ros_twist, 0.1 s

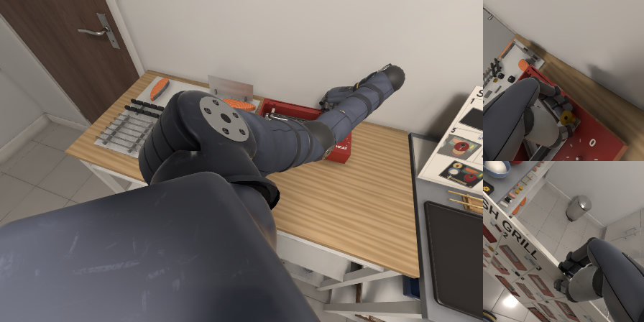R 417 -375 334, -16 14 -98, 73 -65 -21, 0, tips 15 39 124, 22 54 125, 5 50 126, -13 47 122, -27 50 109. L 567 535 82, 0 0 -100, 54 -84 0, 17, tips 14 -30 124, 25 -63 125, 6 -62 125, -10 -41 56, -22 -41 51. Base. Head 73 56. Camera 72 68 645, 17 53 -83, 95 -30 0

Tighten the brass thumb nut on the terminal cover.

right_twist: {linear: {x: 0.000, y: 0.000, z: 0.000}, angular: {x: 0.00, y: 0.00, z: 0.00}}
right_gripper: {position: 0.000}
right_thumb: {thumb_x: 0.000, thumb_y: 0.000, thumb_z: 0.000}
right_index: {index_x: 0.000, index_y: 0.000, index_z: 0.000}
right_middle: {middle_x: 0.000, middle_y: 0.000, middle_z: 0.000}
right_ring: {ring_x: 0.000, ring_y: 0.000, ring_z: 0.000}
right_little: {little_x: 0.000, little_y: 0.000, little_z: 0.000}
left_twist: {linear: {x: 0.000, y: 0.006, z: 0.000}, angular: {x: 0.00, y: 0.00, z: -0.61}}
left_gripper: {position: 0.003}
left_thumb: {thumb_x: 0.000, thumb_y: 0.000, thumb_z: 0.000}
left_index: {index_x: 0.000, index_y: 0.000, index_z: 0.000}
left_middle: {middle_x: 0.000, middle_y: 0.000, middle_z: 0.000}
left_ring: {ring_x: -0.005, ring_y: -0.011, ring_z: -0.007}
left_little: {little_x: 0.000, little_y: 0.000, little_z: 0.000}
cmd_vel: {linear: {x: 0.000, y: 0.000}, angular: {z: 0.00}}
head: {pan: 0.00, tilt: 0.00}
